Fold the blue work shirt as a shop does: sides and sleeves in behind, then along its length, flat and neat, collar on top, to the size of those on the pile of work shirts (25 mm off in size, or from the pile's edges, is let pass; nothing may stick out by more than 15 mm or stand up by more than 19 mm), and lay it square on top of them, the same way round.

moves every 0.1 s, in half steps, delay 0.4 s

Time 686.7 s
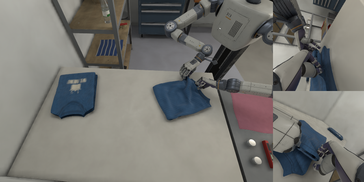C558 R587705405481596478415472455031t515524624i521570625m504569625r488569622l472571609e563663489 L600707382434574488543524413000t515462626i517448626m506455563r490457556l478458551e714654336

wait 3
R504492501t500493501i500508500m500508500r500508500l501508500
R505482503502498498500
R509474506503496496500t500494500l500506500
R511472508503496496500
R514472511503492495500
R515470515506488493500
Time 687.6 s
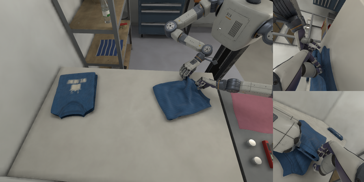C558 R588705405481596478415472455035t515522624i521572626m504572625r488572622l472574609e563663489 L600707382434574488543524413000t515462626i517448626m506455563r490457556l478458551e714654336

R520472522510486492500
R521474527510484492500e487476516
R519480526510484492500
R518486524510486492500
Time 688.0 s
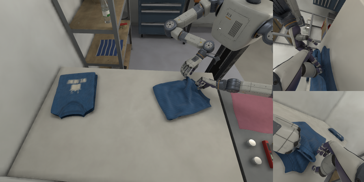C558 R590699406484597479416476451046t515516624i521578626m504578625r488578621l472580609e561661490 L600707382434574488543524413000t515462626i517448626m506455563r490457556l478458551e714654336

R516492522507488493500
R511494517505492495500
R506498509503496496500
hold
